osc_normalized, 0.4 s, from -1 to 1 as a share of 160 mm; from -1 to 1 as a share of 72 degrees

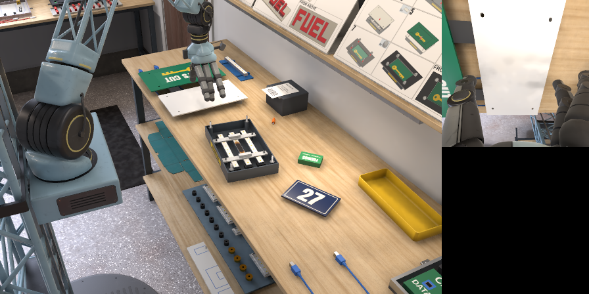R 583 444 73, -1 -4 -100, 6 -100 4, 152, tips 0 -93 176, 30 122 159, 0 91 178, -30 123 158. Camera 98 -1019 869, 29 77 -57, 93 -37 -2

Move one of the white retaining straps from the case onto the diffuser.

[0.001, -0.030, 0.104, -0.001, 0.000, 0.126, -0.96, 0.000, 0.042, 0.001, 0.000, 0.009, -0.008, 0.000, -0.041, 0.000, 0.000, 0.015, -0.006]
